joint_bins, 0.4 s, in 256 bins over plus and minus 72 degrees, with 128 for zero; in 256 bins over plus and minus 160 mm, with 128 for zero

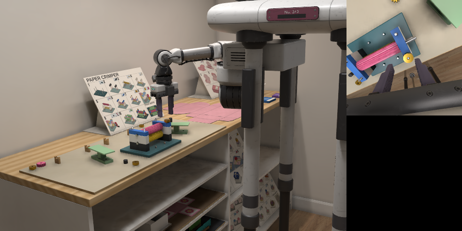R joints 78 107 -79 130 -70 87 67, 590 -60 1006, 0 0 -100, -24 -97 0, 46. Torso joints 642. Base. Camera -369 1233 1381, 56 -79 -23, -82 -57 -4

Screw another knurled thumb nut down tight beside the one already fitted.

106 125 133 133 129 132 94 107 127 128 128 128
